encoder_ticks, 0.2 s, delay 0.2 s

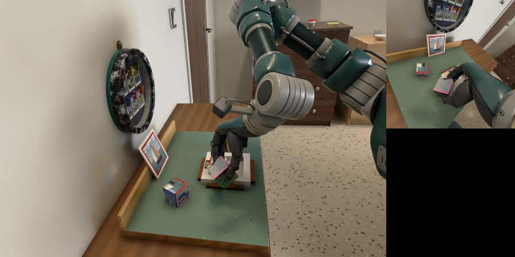R joints 131 30 -117 131 -87 98 -11, 416 -114 133, 22 6 -97, 28 -96 0, 40, tips 16 16 124, 23 72 125, 6 71 126, -10 41 57, -21 41 53. Torso joints 554. Camera 498 345 478, -4 -88 -47, -99 8 -8
3535,2390,715,3544,1060,3168,1920,40,16,16,124,23,72,125,6,71,126,-10,41,57,-21,41,53,554

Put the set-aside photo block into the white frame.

3554,2472,705,3505,1063,3205,1498,25,16,32,122,23,65,124,6,63,123,-10,42,56,-21,41,51,554
